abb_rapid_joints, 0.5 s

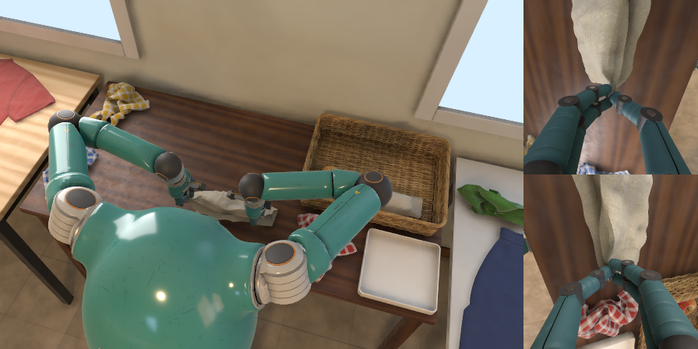R joints 85 51 -82 136 61 -86 105, 335 -97 863, 23 1 -97, 97 1 23, 0, tips 0 -6 147, 12 5 148, -12 7 148. L joints 78 57 -77 139 -120 87 -80, 336 133 865, 24 0 -97, -97 1 -24, 0, tips 0 6 147, 12 -7 147, -12 -4 148. Torso joints 467. Base. Camera -337 -287 2050, 56 15 -81, 28 -96 2
T_ROB_R: MoveAbsJ [84.5,50.7,-82.3,136.1,61.2,-85.7,105.2], vmax, fine, tool0;
T_ROB_R: g_MoveTo 0.0;
T_ROB_R: Set_thumb [0.0,-5.7,146.7];
T_ROB_R: Set_index [11.5,5.1,147.8];
T_ROB_R: Set_middle [-11.5,7.4,147.7];
T_ROB_L: MoveAbsJ [78.3,57.3,-77.2,139.2,-120.1,87.1,-80.3], vmax, fine, tool0;
T_ROB_L: g_MoveTo 0.0;
T_ROB_L: Set_thumb [0.0,6.0,146.7];
T_ROB_L: Set_index [11.5,-6.8,147.5];
T_ROB_L: Set_middle [-11.5,-4.2,148.3];
Set_torso [467.0];
Set_base [0.0,0.0,0.0];

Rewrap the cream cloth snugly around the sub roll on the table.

T_ROB_R: MoveAbsJ [81.6,48.7,-85.6,138.3,53.5,-87.3,109.4], vmax, fine, tool0;
T_ROB_R: Set_thumb [0.0,3.8,142.6];
T_ROB_R: Set_index [11.5,-2.9,144.5];
T_ROB_R: Set_middle [-11.5,-0.5,144.7];
T_ROB_L: MoveAbsJ [75.1,55.9,-80.3,141.4,-127.9,87.8,-77.1], vmax, fine, tool0;
T_ROB_L: Set_thumb [0.0,-4.1,142.5];
T_ROB_L: Set_index [11.5,-0.3,144.7];
T_ROB_L: Set_middle [-11.5,4.4,144.5];
